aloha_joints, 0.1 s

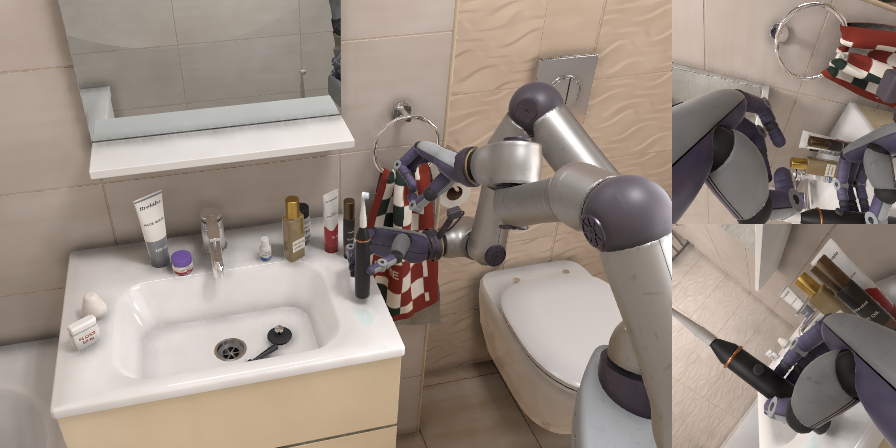R joints 25 40 136 -56 -79 74, 537 -227 930, 37 93 0, 93 -37 5, 22, tips 17 31 137, 24 69 138, 6 70 138, -13 68 133. L joints -56 44 100 -115 32 77, 478 -278 1060, 67 8 -74, -41 87 -28, 6, tips 17 -31 113, 25 -71 114, 6 -36 98, -11 -30 88. Camera 356 778 1735, 18 -80 -57, -98 -22 -1
[-0.973, 0.767, 1.751, -2.002, 0.565, 1.342, 0.06, 0.017, -0.031, 0.113, 0.025, -0.071, 0.114, 0.006, -0.036, 0.098, -0.011, -0.030, 0.088, 0.430, 0.691, 2.369, -0.970, -1.373, 1.298, 0.21, 0.017, 0.031, 0.137, 0.024, 0.069, 0.138, 0.006, 0.070, 0.138, -0.013, 0.068, 0.133]

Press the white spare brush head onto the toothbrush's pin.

[-0.973, 0.767, 1.751, -2.002, 0.565, 1.342, 0.06, 0.017, -0.031, 0.113, 0.025, -0.071, 0.114, 0.005, -0.037, 0.098, -0.011, -0.031, 0.088, 0.436, 0.707, 2.364, -0.975, -1.380, 1.276, 0.07, 0.021, 0.075, 0.118, 0.022, 0.043, 0.126, 0.005, 0.057, 0.132, -0.013, 0.064, 0.131]
